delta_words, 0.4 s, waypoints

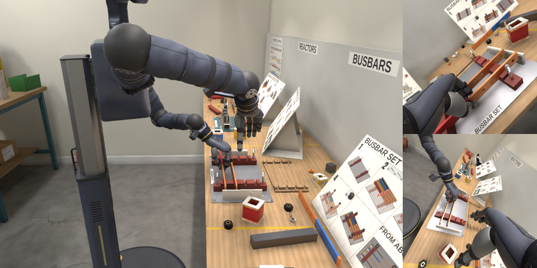R 125 343 842, 0 100 0, 28 0 96, 96, tips 15 -12 123, 21 105 124, 4 106 125, -13 107 122, -28 104 103. L 82 567 1098, 9 99 -6, -97 10 23, 1, tips 15 -38 124, 20 -56 125, 4 -52 125, -13 -49 122, -28 -50 109. Base. Camera 1464, 0 36 93, 100 1 0

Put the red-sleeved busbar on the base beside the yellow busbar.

R right 60 down 34 near 19 cw 17 close 33t500521501i500479501m500478500r500481500l500487506 L up 1 open 7t500504500i500496500m499496500r500496500l500496500 B500500499
